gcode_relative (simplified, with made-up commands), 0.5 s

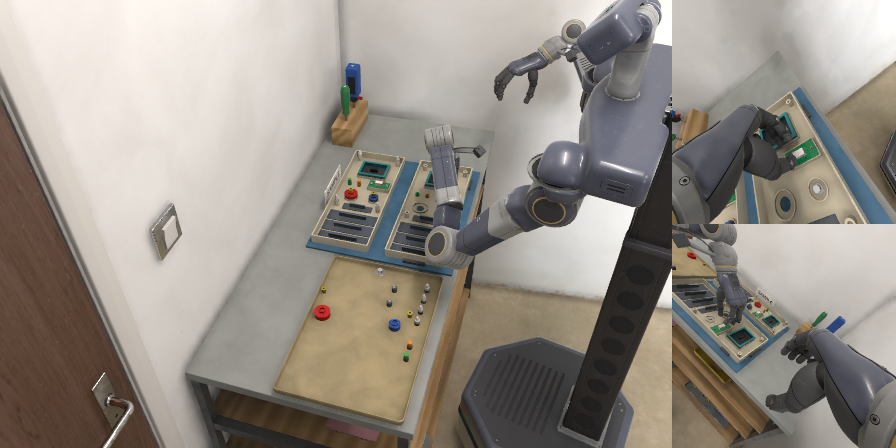R 353 -387 231, 11 22 -97, 84 50 21, 66, tips 14 6 125, 21 87 126, 4 87 125, -12 88 122, -28 89 109. L 428 -114 80, -3 3 -100, -20 98 4, 20, tips 15 -29 124, 23 -65 126, 6 -65 125, -10 -40 66, -22 -39 60. Base. Camera -84 1281 1228, 41 -63 -66, -86 -51 -5

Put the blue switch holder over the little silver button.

T1 G91 G1 X0.0 Y0.0 Z0.0 A0.0 B0.0 C0.0 S66.2
T2 G91 G1 X0.0 Y0.0 Z0.0 A0.0 B0.0 C0.0 S68.6
T2 M100 (thumb) 0.1 40.1 -1.8
T2 M100 (index) -6.7 -41.1 -1.0
T2 M100 (middle) -0.2 21.3 -44.6
